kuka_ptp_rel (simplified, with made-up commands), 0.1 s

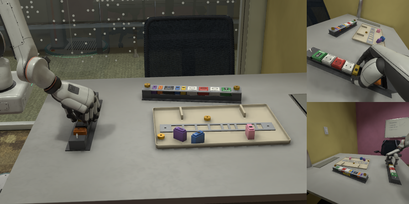R joints 53 16 136 60 48 -115, 420 -190 40, 2 36 -93, 100 -9 -2, 31, tips 22 30 176, 22 103 178, 9 63 99, -14 57 87, -31 57 80. Torso joints 451. Base. Camera 558 -1625 741, 8 91 -41, 100 -9 -2

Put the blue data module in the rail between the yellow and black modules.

SET_ring({ring_x 0.0, ring_y 0.1, ring_z 1.3})
